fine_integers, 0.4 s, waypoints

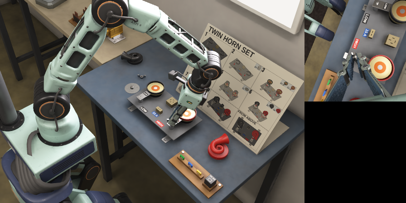R 366 -195 84, -21 28 -94, 81 59 0, 12. Base. Camera -252 -791 1056, 46 52 -72, 76 -65 1
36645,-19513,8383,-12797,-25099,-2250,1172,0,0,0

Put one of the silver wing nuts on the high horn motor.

36645,-19513,7783,-12852,-25072,-2296,19,30,-42,-6
